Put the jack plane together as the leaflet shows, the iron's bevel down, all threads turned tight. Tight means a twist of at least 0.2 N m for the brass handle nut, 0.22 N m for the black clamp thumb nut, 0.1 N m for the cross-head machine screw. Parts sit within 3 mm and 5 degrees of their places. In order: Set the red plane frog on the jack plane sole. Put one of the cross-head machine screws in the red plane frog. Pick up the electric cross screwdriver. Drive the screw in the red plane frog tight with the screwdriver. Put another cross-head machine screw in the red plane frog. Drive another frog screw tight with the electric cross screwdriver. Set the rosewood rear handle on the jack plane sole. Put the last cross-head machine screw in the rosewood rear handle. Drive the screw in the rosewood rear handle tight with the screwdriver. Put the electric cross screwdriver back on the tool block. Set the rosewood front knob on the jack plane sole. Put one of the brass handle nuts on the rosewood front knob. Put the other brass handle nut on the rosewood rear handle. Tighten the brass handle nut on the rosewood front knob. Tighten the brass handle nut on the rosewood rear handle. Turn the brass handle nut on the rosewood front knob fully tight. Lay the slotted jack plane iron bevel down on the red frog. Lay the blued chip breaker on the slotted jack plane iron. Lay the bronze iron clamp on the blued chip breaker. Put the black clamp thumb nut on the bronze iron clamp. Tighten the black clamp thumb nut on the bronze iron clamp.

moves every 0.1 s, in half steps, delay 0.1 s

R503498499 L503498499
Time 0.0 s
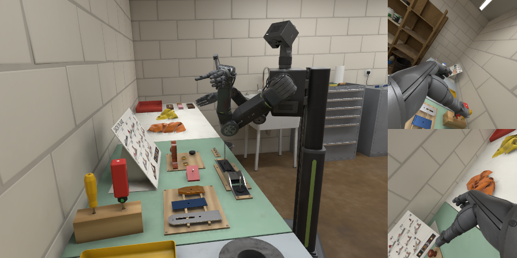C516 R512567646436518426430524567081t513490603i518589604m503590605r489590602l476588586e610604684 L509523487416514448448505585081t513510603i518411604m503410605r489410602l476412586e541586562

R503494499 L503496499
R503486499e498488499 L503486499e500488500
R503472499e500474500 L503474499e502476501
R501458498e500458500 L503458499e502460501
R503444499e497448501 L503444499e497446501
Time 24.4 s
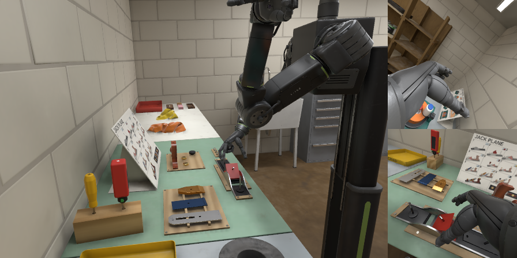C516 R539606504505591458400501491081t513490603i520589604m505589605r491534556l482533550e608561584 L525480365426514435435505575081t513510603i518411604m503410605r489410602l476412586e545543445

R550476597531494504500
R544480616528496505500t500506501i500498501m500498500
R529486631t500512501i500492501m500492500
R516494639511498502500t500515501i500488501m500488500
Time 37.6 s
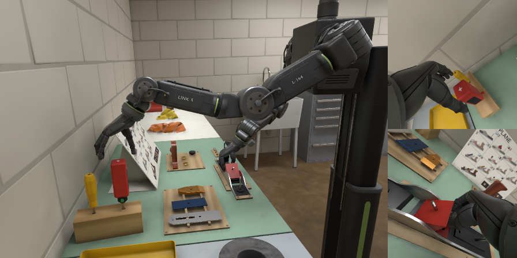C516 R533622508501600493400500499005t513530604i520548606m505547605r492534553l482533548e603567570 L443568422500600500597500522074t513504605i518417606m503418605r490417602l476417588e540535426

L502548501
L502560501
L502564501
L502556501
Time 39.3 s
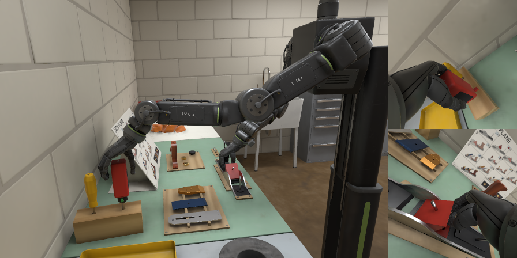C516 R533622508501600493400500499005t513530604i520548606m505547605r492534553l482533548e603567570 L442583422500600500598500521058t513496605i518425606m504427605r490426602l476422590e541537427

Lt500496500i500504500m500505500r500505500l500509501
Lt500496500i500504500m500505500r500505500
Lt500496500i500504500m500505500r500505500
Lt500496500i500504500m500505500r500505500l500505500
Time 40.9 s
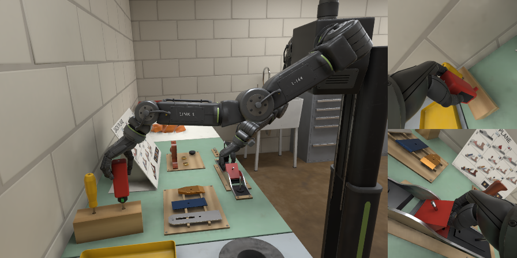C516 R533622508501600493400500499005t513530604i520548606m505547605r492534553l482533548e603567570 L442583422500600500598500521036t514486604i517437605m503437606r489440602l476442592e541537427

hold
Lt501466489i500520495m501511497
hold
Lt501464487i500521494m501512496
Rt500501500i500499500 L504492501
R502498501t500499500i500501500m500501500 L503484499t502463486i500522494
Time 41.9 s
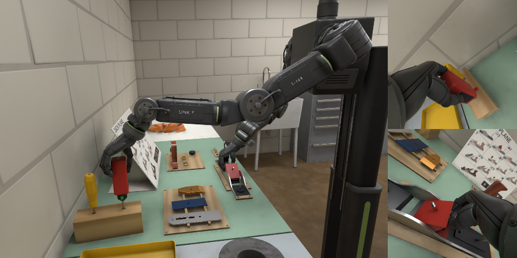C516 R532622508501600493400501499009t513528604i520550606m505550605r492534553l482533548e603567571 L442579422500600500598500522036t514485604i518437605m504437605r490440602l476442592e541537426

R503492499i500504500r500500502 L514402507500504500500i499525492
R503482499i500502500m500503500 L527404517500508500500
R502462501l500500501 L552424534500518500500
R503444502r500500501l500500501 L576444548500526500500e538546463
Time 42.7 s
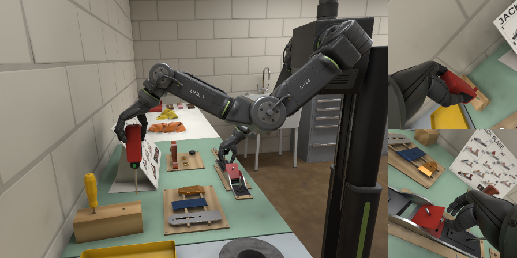C516 R534610509500600491400500497016t513525604i520554606m505554605r492534555l482533550e604565575 L457559432498600499600502503035t514485604i518437605m503437605r490441602l476442592e550542410

R568454557472486498500 L624500578501542496500e544478397
R569466579472486498500 L627500583501544496500e539468408
R556476602480488498500t500498500i500501499m500501500 L630498582501544496500e531458417
R534486620487492498500 L630496582502546497500e524450427
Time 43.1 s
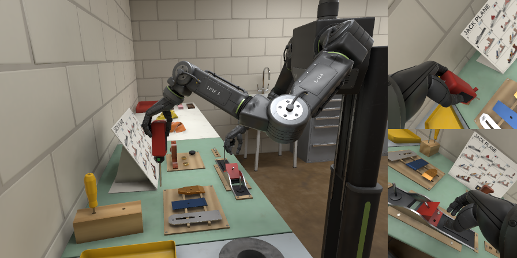C516 R543603517502598478400500491016t513525604i520554606m505554605r492534555l482533550e613555592 L475559444498600499598501481035t514485604i518437605m503437605r490441602l476442592e556538394

R514496631i500501500 L627496580502546497500e515444435
R499502635500498500500 L626496577502544497500e507440447
R487510635506500502500 L626496577502544497500e502446462
R475518631512500501500 L628496578502544497500e497452473
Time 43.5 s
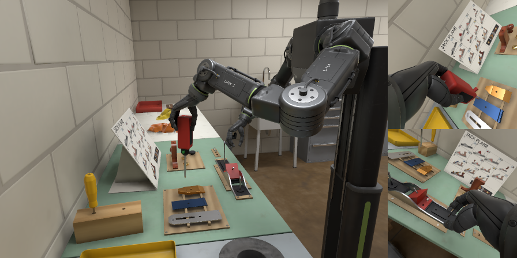C516 R546603537503597475401500488019t513523604i520555606m505555605r492534555l482533550e617538606 L495558457498600499591501458036t514485604i518437605m503437605r490441602l476442592e558530385

R464526626516500501500 L623494575502542497500e494468488
R452534622518502502500 L613494568501540496500e492488502
R444538620522502503500 L594494557502532497500e490498510
R439542616524502504500 L570496543501524498500e490498508
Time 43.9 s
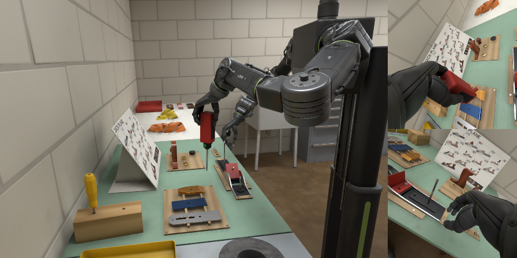C516 R539607557502598482401500488019t513523604i520555606m505555605r492534555l482533550e615531610 L514558468499600500579500439036t514485604i518437605m503437605r490441602l476442592e557526384

R441542610525500503500 L547496527501516498500e491494506
R446538599522500503500 Le493494503
R456532581518500502500
R468522561515500503500 Lt502457481
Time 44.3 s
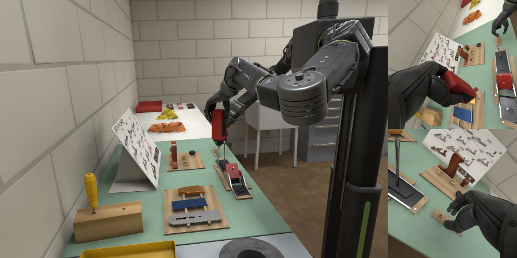C516 R530614575501600495401500488019t513523604i520555606m505555605r492534555l482533550e610532609 L521558473500600500573500432036t514485604i518437605m503437605r490441602l476442592e556526385

R481514538
L503498499
hold
hold
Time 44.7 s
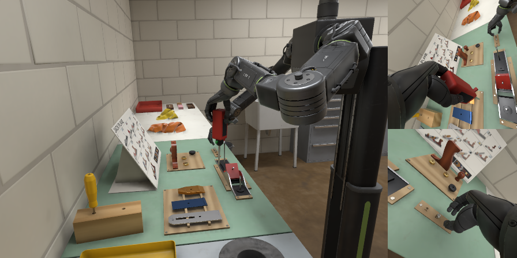C516 R526616582500600499401500488019t513523604i520555606m505555605r492534555l482533550e609533609 L521558473500600500573500432036t513485604i518437605m503437605r490440602l476442592e556526385

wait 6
L502498497
hold
hold
hold
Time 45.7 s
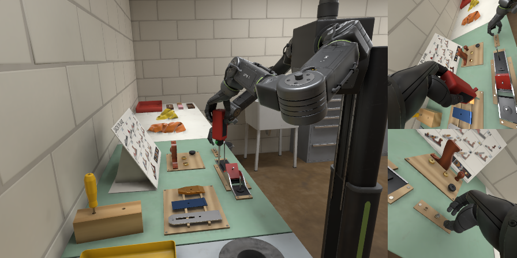C516 R526616582500600500401500488019t513523604i520555606m505555605r492534555l482533550e609533609 L521558473500600500573500432036t513485604i518437605m503437605r490440602l476442592e556526385

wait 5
R502508489
R501518481
R501528477
R500532478
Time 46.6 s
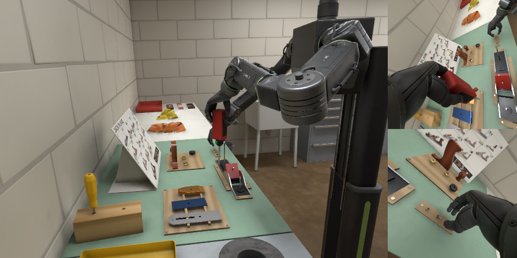C516 R526619580500600500401500488019t513523604i520555606m506555605r492534555l482533550e608535607 L521558473500600500573500432036t513485604i518437605m503437605r490440602l476442592e556526385

R502530482
R504528491
R503520495
R503514499
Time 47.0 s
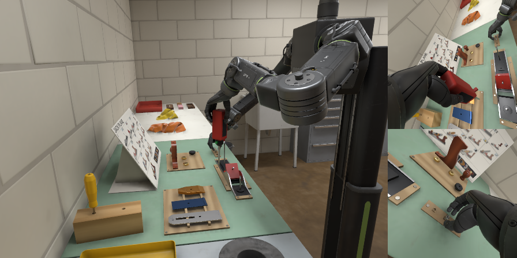C516 R526624578500600500401500488019t513523604i520555606m505555605r492534555l482533550e608539605 L521558473500600500573500432036t513485604i518437605m503437605r490440602l476442592e556526385

hold
hold
hold
Rt500503500i500496500m500498500
Rt500505500i500494500m500495500
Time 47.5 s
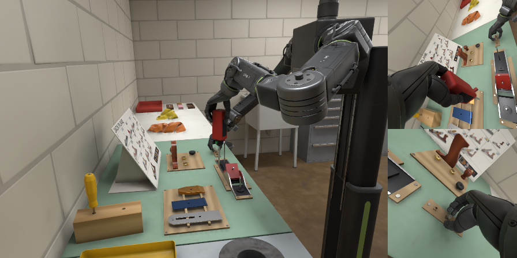C516 R526625578500600500401500488019t513523604i520555606m506555605r492534555l482533550e608540605 L521558473500600500573500432036t513485604i518437605m503437605r490440602l476442592e556526385

Rt500505500i500494500
Rt500505500i500496500m500495500
Rt500501500m500499500
Rt500503499i500497499m500499499r500500499l501500499
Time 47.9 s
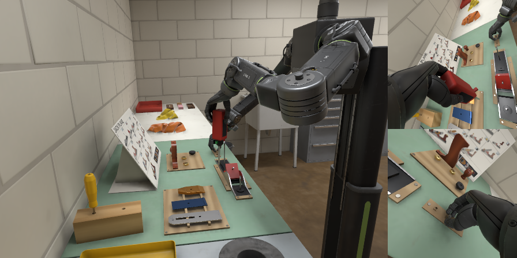C516 R526625578500600500401500488008t513529604i520549606m506549605r492534555l482533550e608540605 L521558473500600500573500432036t513485604i518437605m503437605r490440602l476442592e556526385

Rt500501500i500499500m500499500r500500501l501500501
Rt500503499i499498499r500500499l501500500
Rr500500499l500500499
Rm500498499r500500498
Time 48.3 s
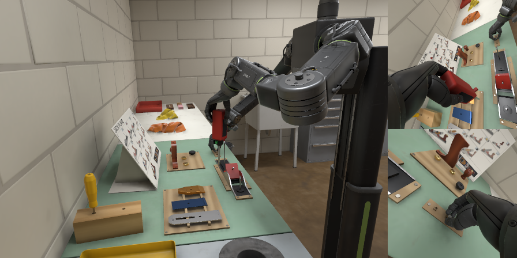C516 R526625578500600500401500488006t513530604i520547605m506549605r492534555l482533550e608540605 L521558473500600500573500432036t513485604i518437605m503437605r490440602l476442592e556526385

Rr500500498
Rl500500499
hold
hold
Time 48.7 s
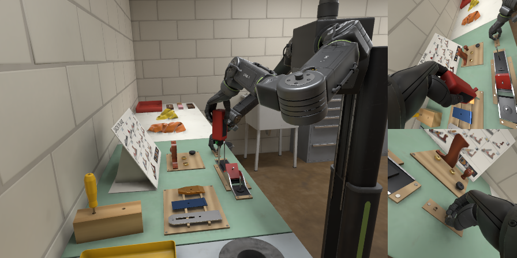C516 R526625578500600500401500488005t513530604i519547605m506548605r492534553l482533548e608540605 L521558473500600500573500432036t513485604i518437605m503437605r490440602l476442592e556526385

R503492499
R504484498
R506472495
R516462480
R532452461497500501500
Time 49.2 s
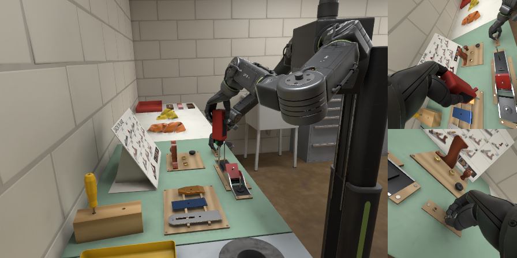C516 R526622578500600500401500488005t513530604i519547605m506548605r492534553l482533548e609538606 L521558473500600500573500432036t513485604i518437605m503437605r490440602l476442592e556526385

R551446436496498499500
R565442416491498499500e533476515
R575440401491498499500e531480512
R577440392489500498500
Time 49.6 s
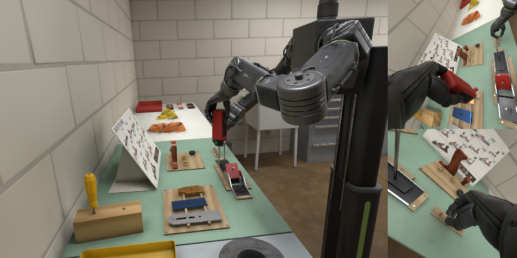C516 R534614568500600497401500488005t513530604i519547605m506548605r492534553l482533548e614534608 L521558473500600500573500432036t513485604i518437605m503437605r490440602l476442592e557526385

R571446386491502499500
R560454381491502499500
R546466374494504498500
R530478365496504499500
